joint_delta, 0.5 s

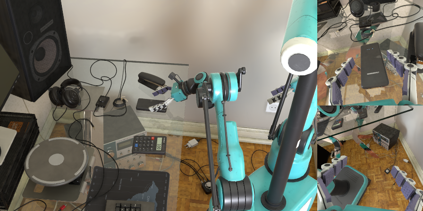R joints 75 26 155 50 111 102, 284 -422 836, 59 54 -60, 36 -84 -40, 116. L joints -40 56 138 123 -79 83, 670 -90 783, 67 51 -54, 60 -80 0, 91. Torso joints 25. Camera -420 972 2190, 51 -52 -69, -71 -71 0

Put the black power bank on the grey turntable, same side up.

L503515511501502498500
